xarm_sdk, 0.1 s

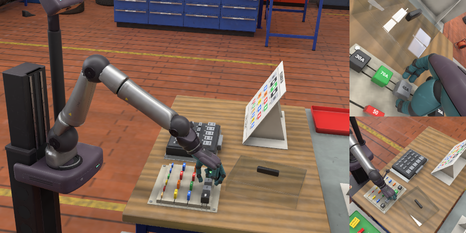R 644 48 40, 0 0 -100, 97 25 0, 41, tips 15 19 124, 24 74 126, 6 75 125, -10 40 66, -21 39 59. Base. Camera 1057 -1339 935, -34 85 -41, 92 38 3
arm.set_servo_cartesian([644.0, 48.1, 39.9, -179.9, 0.1, 104.5])
arm.set_gripper_position(361)
arm.move_thumb(15.2, 19.0, 124.3)
arm.move_index(23.8, 74.5, 125.6)
arm.move_middle(6.0, 75.1, 125.4)
arm.move_ring(-9.7, 40.5, 65.6)
arm.move_little(-21.5, 38.9, 59.4)
base.move(0.0, 0.0, 0.0)

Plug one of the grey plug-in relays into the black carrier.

arm.set_servo_cartesian([643.9, 48.1, 36.6, -180.0, 0.1, 105.1])
arm.move_index(23.8, 74.6, 125.7)
arm.move_middle(6.0, 75.3, 125.4)
arm.move_ring(-9.7, 40.5, 65.4)
arm.move_little(-20.5, 38.5, 60.1)
